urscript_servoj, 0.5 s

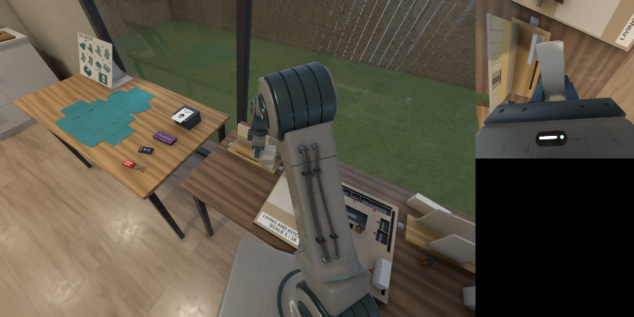R joints -43 36 -20 100 16 46 96, 523 251 169, 1 1 -100, -99 -16 -1, 32. Torso joints 551. Base. Camera -4 173 777, 60 19 -78, 30 -95 0
servoj([-0.7466, 0.6348, -0.3424, 1.7402, 0.2837, 0.8055, 1.6769])
rq_move(182)
set_torso([0.551])
set_base([0.000, 0.000, 0.0000])

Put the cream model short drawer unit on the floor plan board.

servoj([-0.4608, 0.4276, -0.2177, 1.8158, 0.1264, 0.9123, 0.8599])
rq_move(210)
